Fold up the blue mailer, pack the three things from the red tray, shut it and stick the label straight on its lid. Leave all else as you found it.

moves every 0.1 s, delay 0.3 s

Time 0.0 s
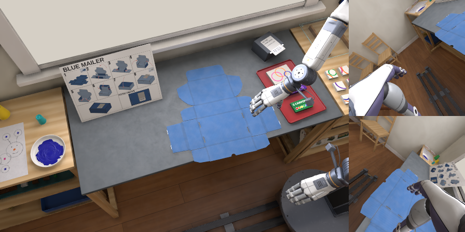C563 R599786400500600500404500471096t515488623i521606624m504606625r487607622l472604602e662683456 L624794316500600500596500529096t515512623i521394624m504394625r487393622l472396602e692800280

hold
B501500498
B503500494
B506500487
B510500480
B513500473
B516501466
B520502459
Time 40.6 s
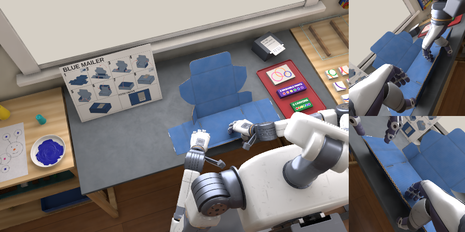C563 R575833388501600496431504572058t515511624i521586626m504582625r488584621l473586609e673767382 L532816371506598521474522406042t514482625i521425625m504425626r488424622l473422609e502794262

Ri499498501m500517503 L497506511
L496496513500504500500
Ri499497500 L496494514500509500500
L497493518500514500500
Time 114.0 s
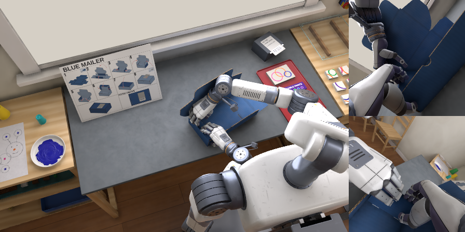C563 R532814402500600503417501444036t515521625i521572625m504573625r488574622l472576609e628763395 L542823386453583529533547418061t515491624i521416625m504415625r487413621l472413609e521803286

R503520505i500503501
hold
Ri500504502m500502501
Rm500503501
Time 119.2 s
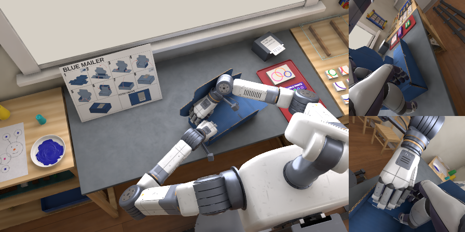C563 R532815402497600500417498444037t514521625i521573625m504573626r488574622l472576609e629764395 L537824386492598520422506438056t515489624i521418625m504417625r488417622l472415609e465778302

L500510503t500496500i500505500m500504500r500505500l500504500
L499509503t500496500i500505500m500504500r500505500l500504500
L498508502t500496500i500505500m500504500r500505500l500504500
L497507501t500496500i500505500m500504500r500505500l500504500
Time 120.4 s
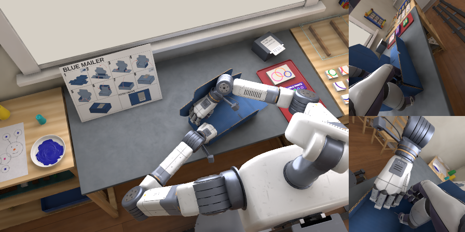C563 R532814402497600500417497444037t514521625i521573627m504573626r488574622l472576609e629763395 L537830386492598520422506438028t515475625i521432625m504432625r488434622l472430609e467780302

R501508502i499500500 L496502500t502477492i499512497m500505498
R501506502i499496500 L496503500t504464484i499519494m500510496r500505498
Ri499493499 Lt504462482i499520493m500513495r500506498
Ri499493499 L498501501i499520493m500514495l500501500
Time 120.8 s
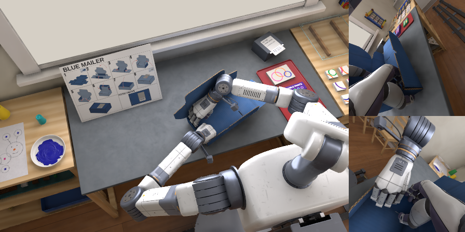C563 R532814402498600501417499444042t514521625i521584627m504573626r488574622l472576609e628763395 L536830385492598520422506438024t515472625i521432625m504433625r488435622l472436609e466780301

Ri499494499 Lt504468484i499519493m501513495r501506498l500502500
Ri499497500 Lt504472486i500518493m501513495r501507498l500503499
Ri500497500m499504502 L500498501500500500500t503477488i500516494r501506498l500504499
Lm500511496
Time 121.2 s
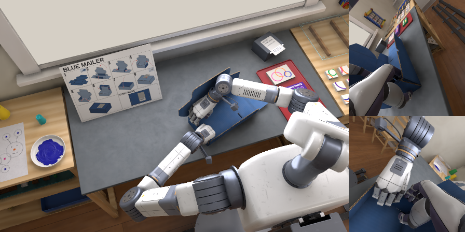C563 R532814402499600502417500444037t515521625i520576626m505571624r488574622l472576609e628763396 L536831385492598520422506438004t516458620i520440623m504438624r487437621l472436609e466779300

Rm499505502 Lt502475488i499516494m500511496
Ri501496499m499506502 Li500517494m500512496l501503500
hold
Rm499507502 Li500515493m501515492r500505498
Rm499508503 Li499515494
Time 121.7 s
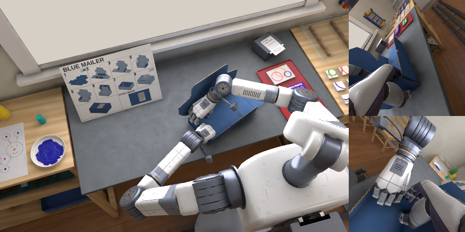C563 R532814402499600502417500444037t515521625i520575626m504570624r488574622l472576609e628763396 L536831385492598519421506439004t516459621i520440624m504440624r488439620l472438609e466779301

Ri501495500 Lt503474486i499515493
Rm499509503
hold
Ri500494499m499510503 Lt502473486l500502499
Lm500513493r501504499
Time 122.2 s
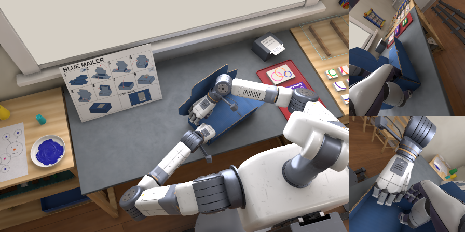C563 R532814402499600502417500444037t515521625i521575625m504570624r488574622l472576609e628763396 L536831385492598519421506439003t516459622i522441624m504440624r488439620l473439609e466779301

Ri500493499m499511504
hold
Rm499512504
Ri500492499m499513504
hold
Rm499514504
R501505500i500491498
R501501501500497498500 L500500501497499505500
R500497502500494498500i499490498m499515504 L501500502493499510500
R501496503500495499500 L502499502490500513500
R501498502i500498500 L502499502491500512500r500502499
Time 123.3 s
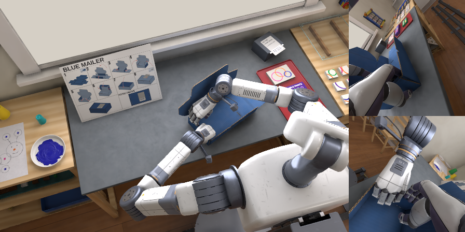C563 R532814403499600502417501444037t515521625i521575626m504571625r488574622l472576609e628763396 L536831385491598519421505439003t516459622i522441624m503441624r488439621l472439609e466779301

R501499501i500505501m500503500 L502500501494500508500m501511494
R500499500i500507502m500499500 Lt500473486m501510495
Ri500505501m500497499 L500500499
Ri500503500m501494498
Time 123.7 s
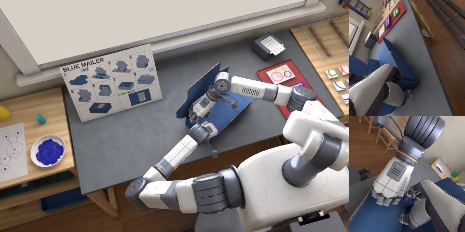C563 R532813403500600502420501440039t515521625i521566624m503583628r488574622l472576609e627762396 L536830386476597508422485439003t518460622i522440624m503442623r488443619l473440608e470782309

Rm501492498
Rm501493498
R501500500m500495499
R501499499 L501499499
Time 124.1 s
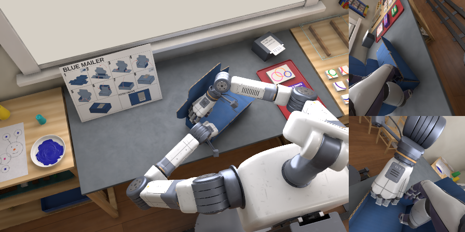C563 R532813403500600502420501440040t515521625i521573625m504579627r488574622l472576609e627761396 L536830385475596507422484439003t518460622i522440624m504442623r488443619l473440608e471782311

R502499498 L502499498
hold
hold
hold
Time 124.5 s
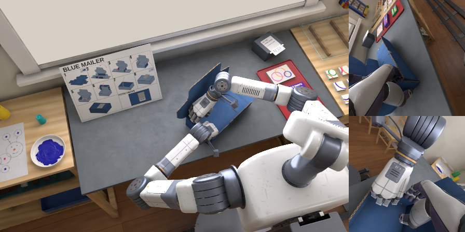C563 R532813403500600502420501440037t515521625i521573625m504573625r488574622l472576609e627761396 L536830385475596507422484439003t518460622i522440624m504442623r488443619l473440608e471782311

R496499497500492500500
R493499495500486500500
R493503496500489500500
R498508499
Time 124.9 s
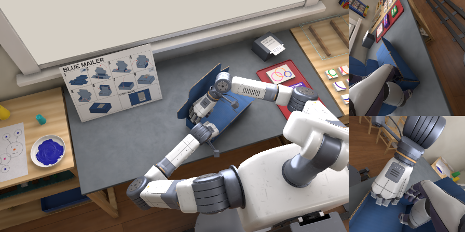C563 R533813403500600502420501439037t515521625i521573625m504573625r488574622l472576609e628762396 L536830385475596507422484439003t518460622i522440624m504442623r488443619l473440608e471783311

R501511500
R504511502
R504513503 L500501500
R504516504 L500503500
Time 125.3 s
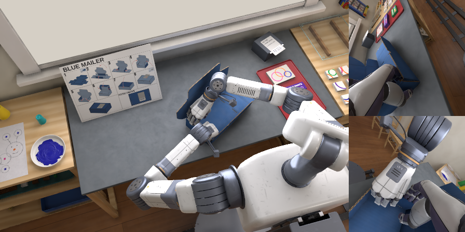C563 R530814402500600502429501430037t515521625i521573625m504573625r488574622l472576609e623761396 L536830385475596506422484439003t518460622i522440624m504442624r488443619l473440608e471783311

R505517504i500499501 L500505500
R506519505 L500508500
R504518504 L500510500
R502516503i501502501m500503501 L500511500
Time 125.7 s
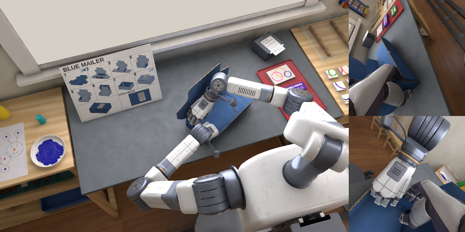C563 R531814402498600501429499430037t515521625i521573624m504573625r488574622l472576609e623762395 L536831385474596507422484439003t517459622i522440624m504442624r488443619l473440608e471783310

Rm500503501 L499512500
Rm500504502 L499512500
Ri500503502 L499512500
Rm499505502
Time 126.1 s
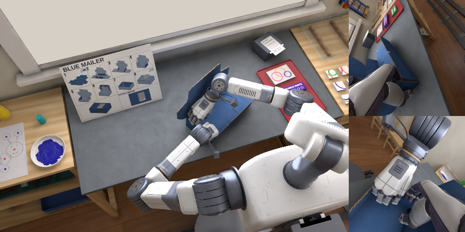C563 R532816402497600501429499430035t515521625i521571625m504571624r488574622l472576609e623763395 L536832385475596508423484439003t517460622i522441623m504443623r488443619l473440608e471783310

L499508500
Rm499505501 L499504500
Ri500503500 L499501500
Rm500505501 L499498500
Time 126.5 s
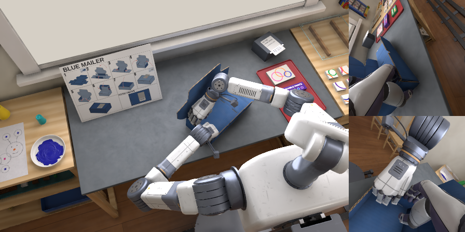C563 R532816402497600501429498430036t515521625i521572626m504571625r488574622l472576609e623763395 L537832385475596508422485439003t517461622i522442623m504444623r488443619l473440608e471783310

Rm500505501
R502515501503500497500 L500499500
hold
L500499500
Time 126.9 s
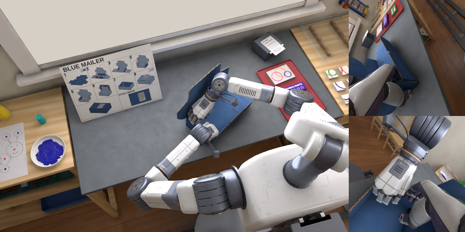C563 R532816403497600500429498430037t515521625i521574626m504573625r488574622l472576609e623763395 L536831385474596507423484439003t517460622i522441624m504443623r488443619l473440608e471783310

hold
R501511500i499500500
R501503499
R500497498
R499492498
R497490497i500499500
R496493496m500501500
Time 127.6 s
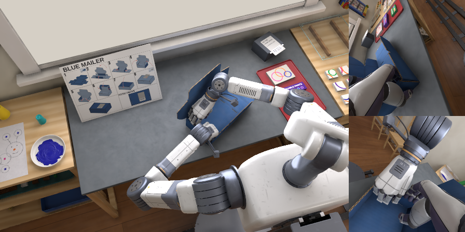C563 R532816403498600501429499430038t515521625i521575626m504574625r488574622l472576609e624763395 L536831385474596506422484439003t517460622i522441624m504443623r488443619l473440608e471783310

R497500497m500497499e497496502
R498507498
R500511500 L500502500
R501512500 L500504500
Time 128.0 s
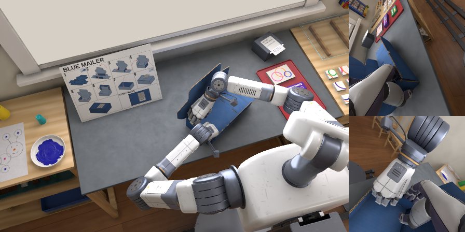C563 R531813402499600503429501430039t515521625i521574626m504577626r488574622l472576609e623761396 L536831385475596507422484439003t517460622i522441624m504443623r488443619l473440608e471783310

R502515501m500499500 L500506500
R502518501i501501500 L500508500
R503520502 L500510500
R504522503i501504501 L500511500
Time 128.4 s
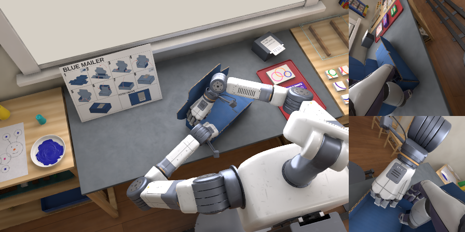C563 R530814401499600502429501430037t515521625i521572625m504574625r488574622l472576609e623761396 L536831385475596507422484439003t517460622i522441623m504443623r488443619l473440608e471783310

R504522504i501506502m500503501 L499512500
Ri501507503
Ri501509503m500504502 L499509500
Ri501510504m500505503 L499506500
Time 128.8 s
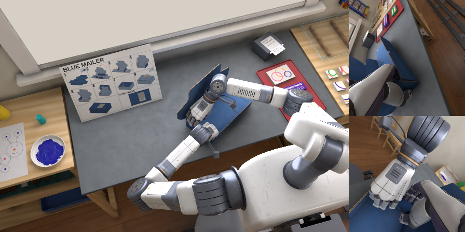C563 R530815400497600501429499430034t515521625i521568623m504571624r488574622l472576609e622762395 L537832385475596508423485439003t517460622i522441623m504443623r488443619l473440608e472783310

Ri501511504 L499503500
Ri501511504m499505503 L499499500
Ri500512503m499505502 L499498500
Ri500512503m499505502
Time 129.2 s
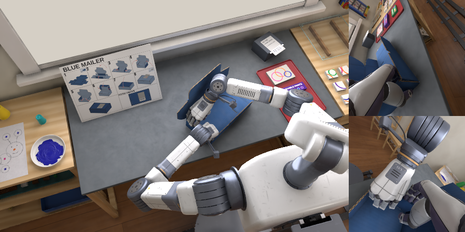C563 R530815400497600501429498430034t515521625i521568623m504571624r488574622l472576609e622762395 L537832385475597507423485439003t517460622i522441623m504443623r488443619l473440608e471783310

R504523503503500496500i500513502
Ri500513502
Ri500513502
R503522502i500513502
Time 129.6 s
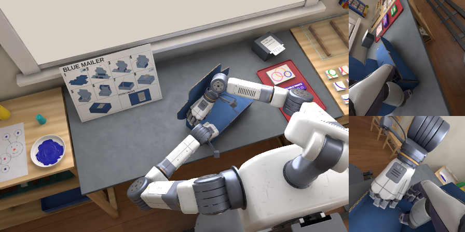C563 R530815401496600500429497430036t515521625i521570625m504573626r488574622l472576609e622762395 L536831384474596507423484439003t517460622i522441624m504443623r488443619l473440608e471783310

R503516501i500514502
R503509501
R502502500m500502501
R501495500
R502487501i500510500m500499500
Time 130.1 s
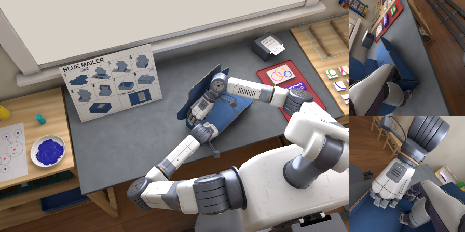C563 R530814401497600500429498429037t515521625i521572626m504575626r488574622l472576609e623762395 L536831384474596507423484439003t517460622i522441624m504443623r488443619l473440608e471783310

R503482503i500496499m500497499
R503488502i500490499
R501496501i500490499m500497499
Ri500494499
